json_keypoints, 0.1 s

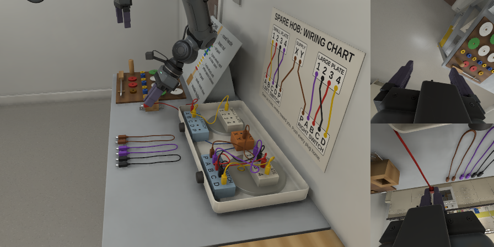R 84 -352 97, -59 16 -79, -27 -96 1, 11. L 215 239 215, 0 0 -100, 0 -100 0, 94. Base. Camera -260 -1206 589, 42 73 -54, 87 -49 1
{"right": {"points": [154.7, -370.7, 191.8, 88.1, -336.7, 96.7, 79.8, -366.3, 96.9]}, "left": {"points": [214.8, 238.9, 335.2, 214.9, 181.8, 215.3, 214.9, 295.8, 215.2]}, "base": [0.0, 0.0, 0.000]}

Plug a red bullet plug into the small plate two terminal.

{"right": {"points": [141.9, -382.9, 245.1, 94.8, -354.3, 138.0, 87.6, -373.0, 138.0]}, "left": {"points": [214.4, 238.5, 335.1, 214.4, 181.5, 215.1, 214.5, 295.5, 215.1]}, "base": [-0.1, -0.1, 0.000]}
